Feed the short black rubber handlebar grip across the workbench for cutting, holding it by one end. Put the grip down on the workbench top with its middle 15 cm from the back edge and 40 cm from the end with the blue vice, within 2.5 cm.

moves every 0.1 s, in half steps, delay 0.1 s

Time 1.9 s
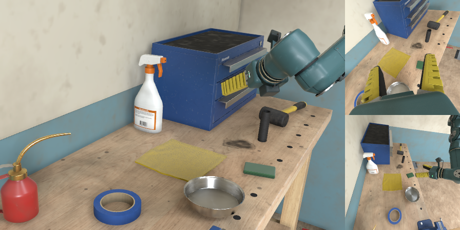C521 R548573483484559579598499520092e614518478

hold
R507498507500498500500
R516496520498492498500
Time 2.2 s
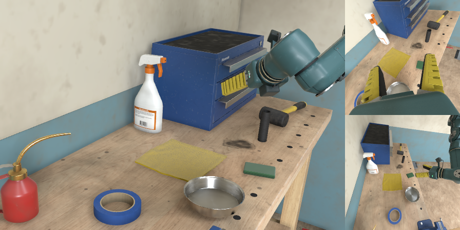C521 R548573483484559579598499520092e614518478

R531494539497486495500e551504551
R547488561497482495500e576510575
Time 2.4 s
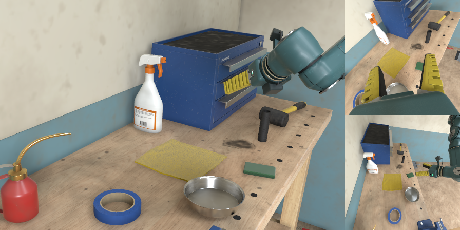C521 R550573485482560578597498524092e617518481

R558488577495480495500e592506590
R562488586495480495500
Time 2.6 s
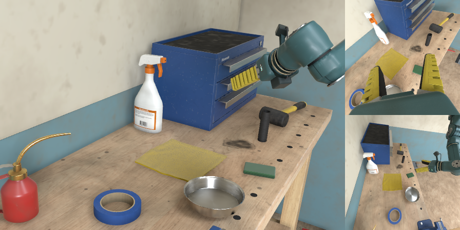C521 R556571493477562575595497531092e624519489

R559490588495484495500
R558494585495488495500
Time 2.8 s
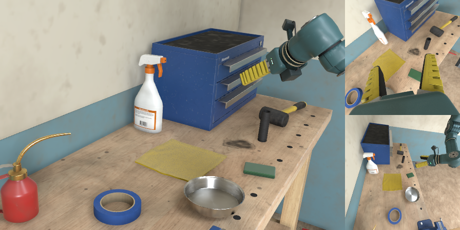C521 R562570502473564572592496538092e635518499

R556496585493490494500
R557498591493494496500
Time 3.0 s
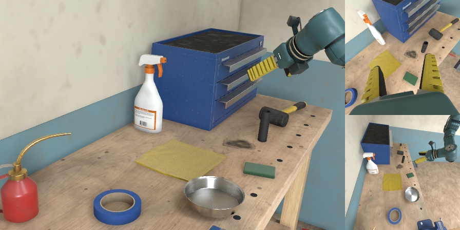C521 R568570511471567568590495543092e644518507

R558502596495496497500
R556506595495496497500
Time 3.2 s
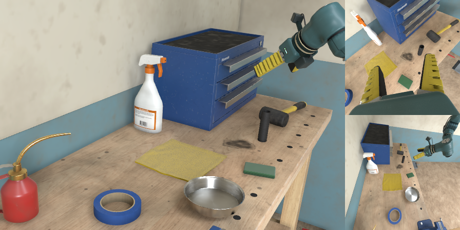C521 R574569521471570565589496545092e656522511

R552508592492496498500
R546508585492494500500
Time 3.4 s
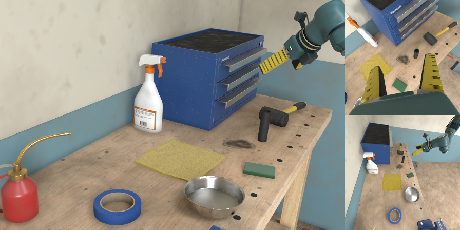C521 R580570531470572563588496547092e667522509

R541508580494494501500
R536510575496492501500
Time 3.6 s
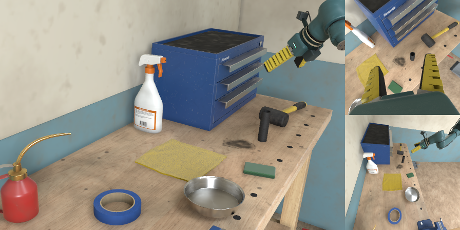C521 R585571540469574559587497549092e674521498

R531510570497492504500
R524508554497492504500
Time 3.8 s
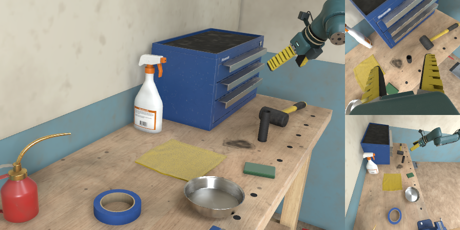C521 R588572548467576556586499552092e674521484

R515504536
R507502518
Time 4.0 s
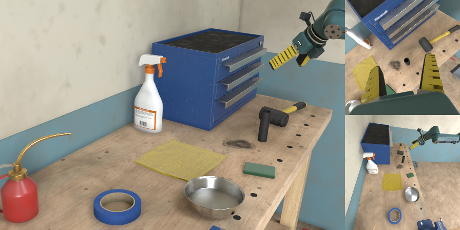C521 R591573553464576555584500554092e668522474

R501502506
Re500534498
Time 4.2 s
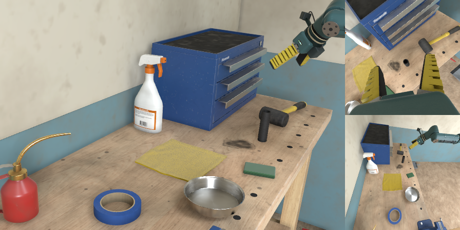C521 R591573554464576555584500554092e666522472

Re500536498
hold
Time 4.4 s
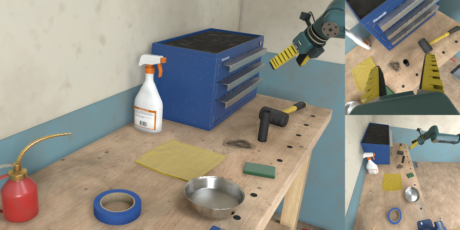C521 R591573555465576555584500554092e666523472

hold
R500506500500498500500e498508500
R500520500e498520500
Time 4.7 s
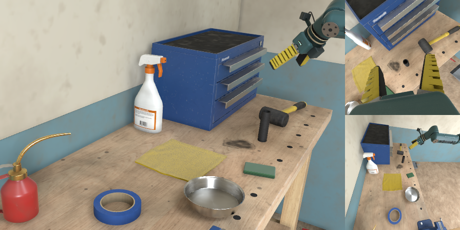C521 R591573555465576555584500554092e666524472

R500534500500500500500e500534500
R500544500e500542502
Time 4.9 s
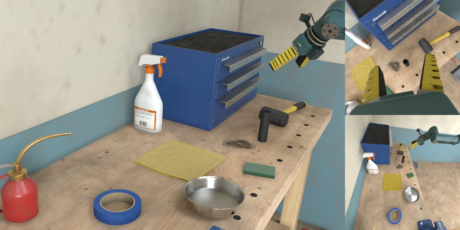C521 R591575555464576555584500555092e665525472

R500554500e500546500
R500554500e500546500
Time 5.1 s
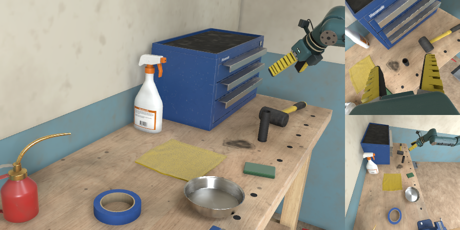C521 R591580555464576555584500555092e665530472

R500546500e500544500
R500542500e500542500
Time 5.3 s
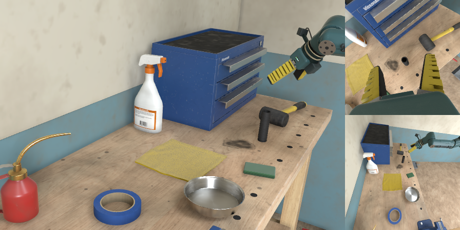C521 R591586555464576555584500555092e665535472

R500542500e500542500
R500540500e500542500
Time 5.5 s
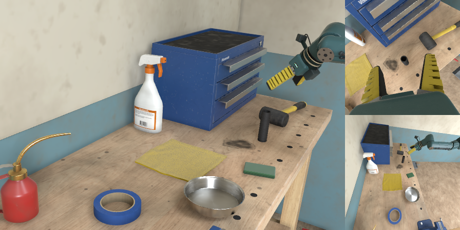C521 R591590555464576555584500555092e665540472

R500540500e500542500
R500540500e500542500
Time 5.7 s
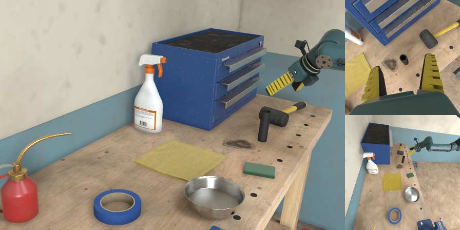C521 R591595555464576555584500555092e665544472

R500542500e500542500
R500540500e500542500
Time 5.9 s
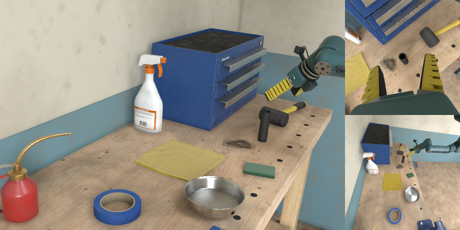C521 R591599555464576555584500555092e665549472

R500532500e500540500
R500518500e500528500
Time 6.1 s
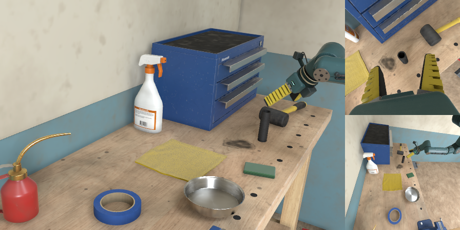C521 R591604555464576555584500555092e665553472

hold
hold
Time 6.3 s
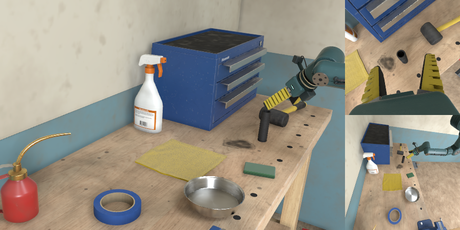C521 R591606555464576555584500555092e665557472

hold
hold
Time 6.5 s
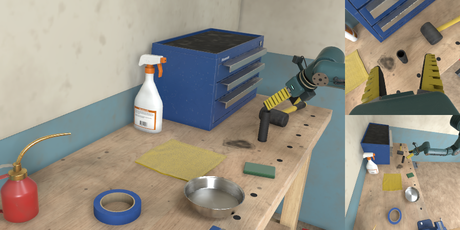C521 R591606555464576555584500555092e665557472

hold
R494510507500500500495
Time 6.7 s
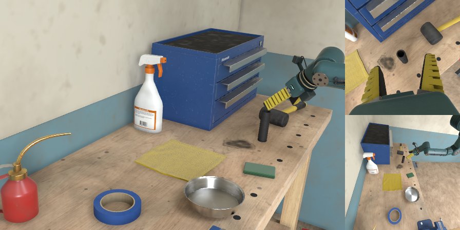C521 R591606555464576555584500555092e665557472

R489522514500500500486
R480538527
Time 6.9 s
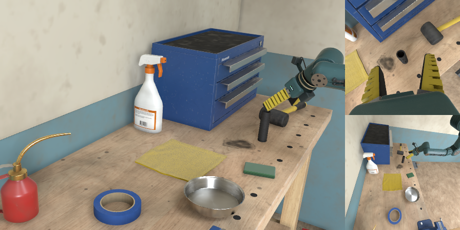C521 R590607556464576555584500555088e665557472

R475552534500500500486
R472552535
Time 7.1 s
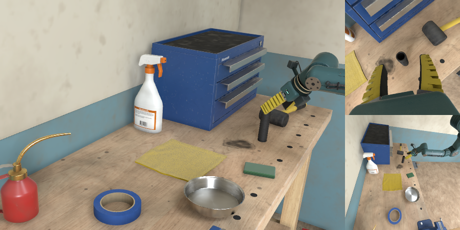C521 R588612559464576555584500555076e661560473

R479546530500500500488
R488534520
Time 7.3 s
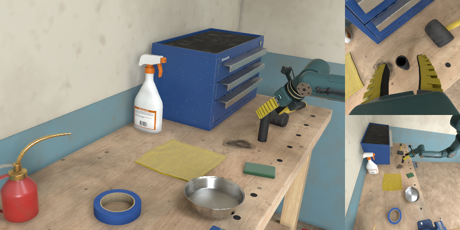C521 R585618562464576555584500555067e656563475

R491520513500500500460
R497510505500500500460
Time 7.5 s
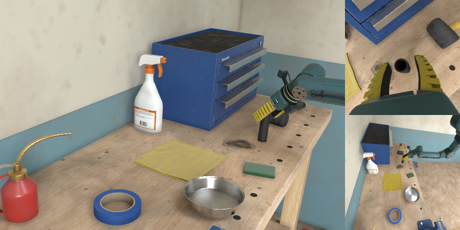C521 R584621564464576555584500555059e653565477

R497504504500500500461
R500502500
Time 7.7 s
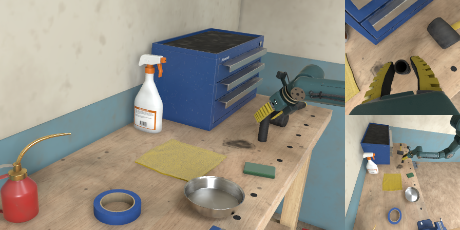C521 R583622565464576555584500555036e652566477

hold
hold
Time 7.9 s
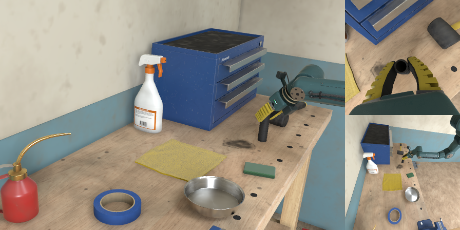C521 R583621565464576555584500555026e652566477

hold
R500490500
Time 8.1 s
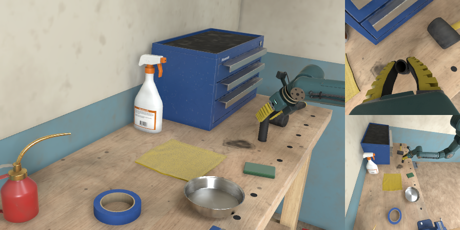C521 R583622565464576555584500555023e652566477

R496472497500500500492
R483450492500494500500
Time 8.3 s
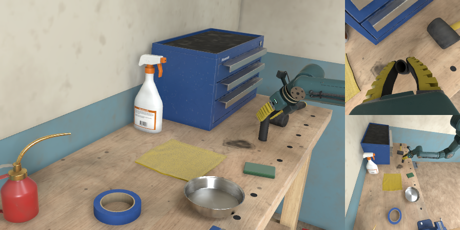C521 R583620565464576555584500555022e652566477

R466436485500488500500
R443438472500480500500
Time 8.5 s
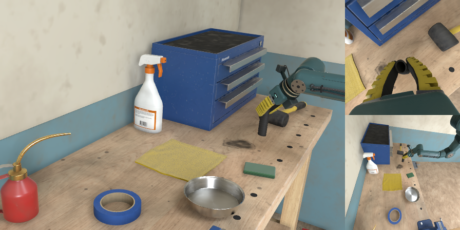C521 R581614564463576554582500557021e652565477

R421448459500472500500
R408462452500468500500
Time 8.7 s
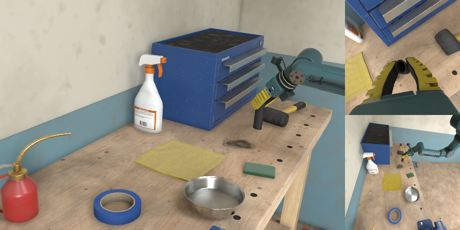C521 R574608560458576551577500563020e653564479

R404472452500468500506
R402482451498468500500
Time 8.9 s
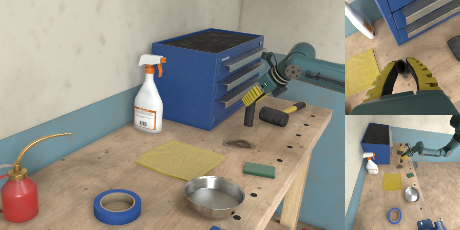C521 R564604555453576546569499572020e652564483

R400486449498470500500
R398490448500472502500
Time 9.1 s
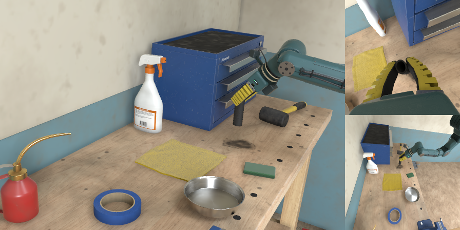C521 R554603549449576540561499579021e649566487

R401492447500472502500
R403494447498474502500
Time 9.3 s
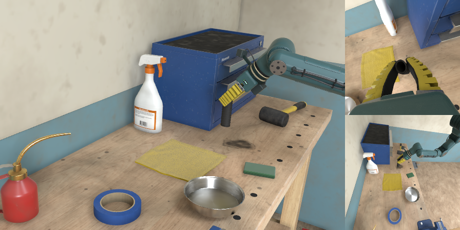C521 R543602544445576535553499585021e643567491

R400494449498476500500
R400496449500478500500
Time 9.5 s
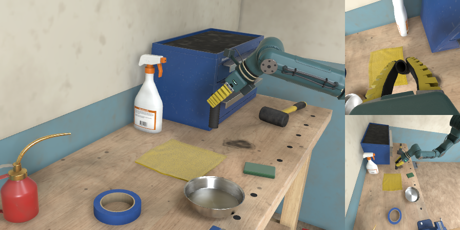C521 R533601538442576529545500589021e637568493

R402496449500480502500
R402498449500480502500
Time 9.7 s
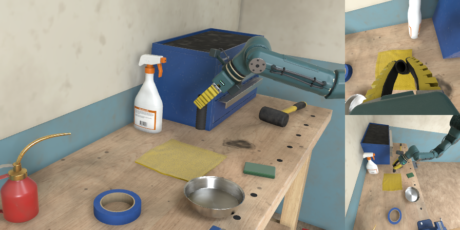C521 R522601532440576525538499593021e629568495

R402498449500482500500
R402498449500484500500
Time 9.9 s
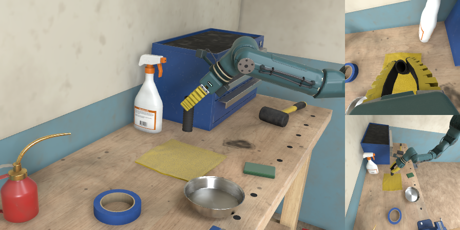C521 R512600527438576521531500595021e621568495

R402500449498484500500
R402498449498486502500
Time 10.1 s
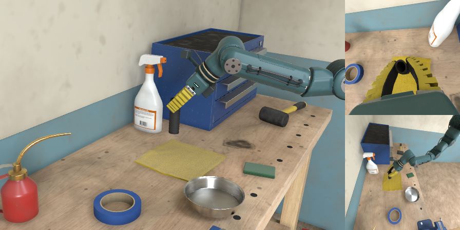C521 R501600521437576517526499597021e612567495

R402498449500488502500
R402500449500488500500
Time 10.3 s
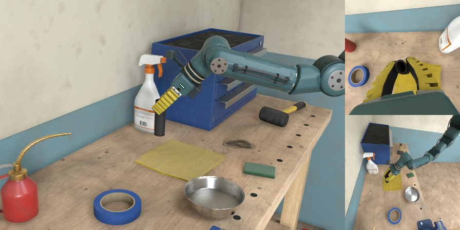C521 R491600516437576514521500598021e603564494

R402500449500488500500
R402498451500490502500
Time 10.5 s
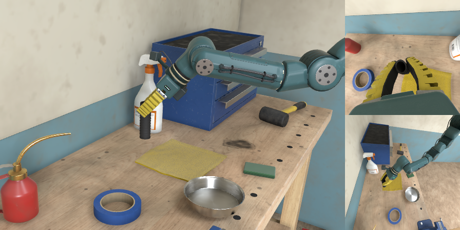C521 R480600510436576511516500599021e593561493

R404500452500492502500
R413498456500492502500
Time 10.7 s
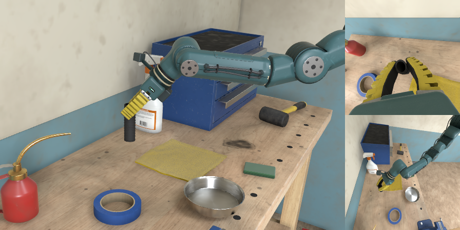C521 R470601505436576509513500599021e584556491

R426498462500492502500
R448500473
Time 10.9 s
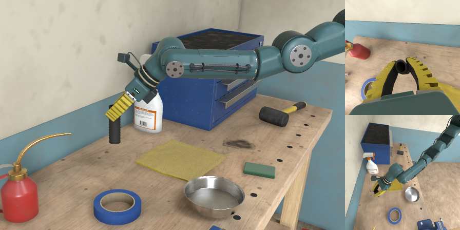C521 R461600500435576507510500599021e574549489

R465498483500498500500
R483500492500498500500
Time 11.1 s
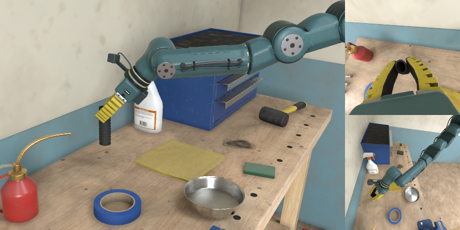C521 R456600497435576506509500600021e568543488

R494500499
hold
